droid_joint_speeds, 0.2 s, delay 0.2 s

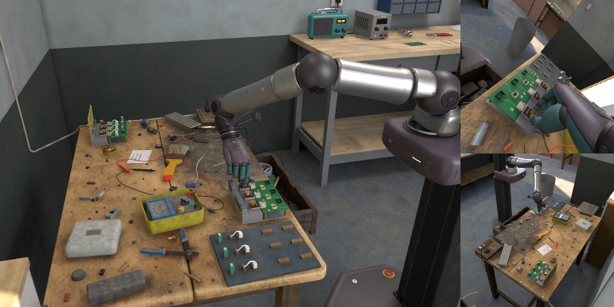R joints 6 78 -49 61 -106 -96 25, 555 -174 60, 0 0 -100, -12 99 0, 2, tips 16 36 124, 16 59 126, 7 45 63, -10 43 56, -22 41 51. Torso joints 692. Base. Camera 860 867 714, -22 -86 -46, -97 25 -1

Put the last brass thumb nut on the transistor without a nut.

[0.00, 0.00, 0.00, 0.00, 0.00, 0.00, 0.00, 0.92, -0.025, 0.001, 0.000, 0.025, 0.002, 0.000, 0.000, 0.000, 0.006, 0.000, -0.002, 0.006, 0.000, -0.005, 0.001, 0.000, 0.000, 0.000, 0.00]
